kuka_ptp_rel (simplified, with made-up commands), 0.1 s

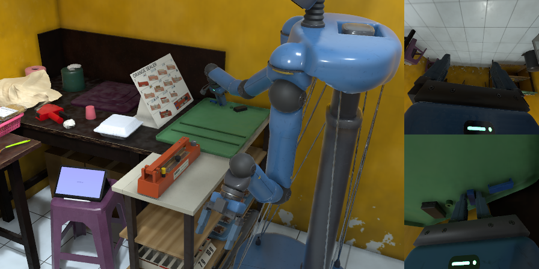R joints 43 45 52 -23 -94 82, 466 -700 23, -24 -31 -92, 80 -61 0, 23. L joints 66 -7 145 0 -104 0, 228 543 118, 23 52 -82, -91 41 0, 94. Torso joints 541. Base. Camera 35 1485 932, 22 -87 -45, -97 -25 2

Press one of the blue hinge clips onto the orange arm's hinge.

R: GRIP(0.0)
